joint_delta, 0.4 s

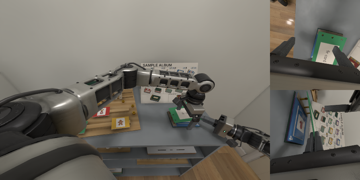R joints 70 15 -121 29 26 69 138, 584 -45 75, 11 98 -15, -14 17 98, 1. L joints 82 14 -88 76 82 -88 11, 492 31 110, 0 0 -100, 78 63 0, 110. Torso joints 468. Base. Camera 108 53 505, 63 49 -60, 62 -79 0

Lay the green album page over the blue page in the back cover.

R471469503428498533506499
